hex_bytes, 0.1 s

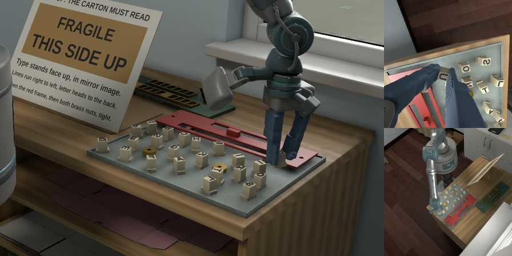R 193 514 1145, 0 100 -1, -92 -1 -39, 19. Base. Camera 576, 2 37 93, 100 -6 0

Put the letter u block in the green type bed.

70A7DB7CD8007FB90DD6E800800800
